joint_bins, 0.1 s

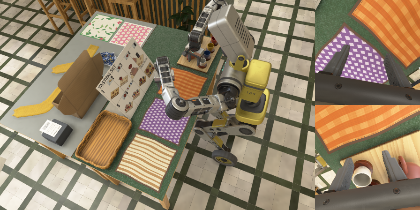R joints 120 33 -101 124 115 -82 10, 312 -82 96, 0 0 -100, 97 -22 0, 53. L joints 129 44 -114 109 117 -86 -4, 399 185 127, 0 1 -100, -88 -48 0, 64. Torso joints 238. Base. Camera 34 868 1186, 29 -44 -85, -91 -40 -10

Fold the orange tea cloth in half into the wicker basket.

128 125 129 123 129 126 122 123 130 127 126 134 129 132 120 137 126 128 128 128
